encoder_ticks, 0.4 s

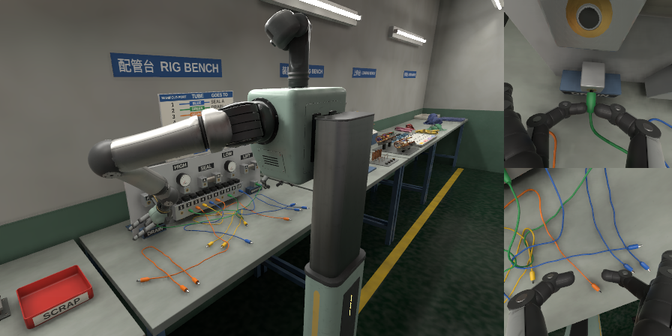R joints 99 52 -123 138 -70 -27 -78, 369 -256 138, 18 -7 -98, -34 -94 0, 36, tips 0 -28 129, 23 103 129, 0 26 131, -23 99 132. L joints 74 54 -114 105 -20 -43 -151, 593 270 55, 63 1 -78, 1 -100 0, 8, tips 0 17 129, 23 -103 128, 0 -9 131, -23 -103 128. Torso joints 869. Base. Camera -456 729 637, 67 -68 -29, -72 -70 -2
3174,2645,644,3622,1246,1744,1159,36,0,-28,129,23,103,129,0,26,131,-23,99,132,2889,2661,748,3241,1821,1553,326,8,0,17,129,23,-103,128,0,-9,131,-23,-103,128,869,0,0,2048

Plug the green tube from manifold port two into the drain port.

3174,2645,644,3624,1246,1743,1161,36,0,-27,129,23,103,129,0,26,130,-23,104,128,2882,2672,739,3257,1841,1542,314,16,0,22,129,23,-103,128,0,-15,131,-23,-105,128,869,0,0,2048
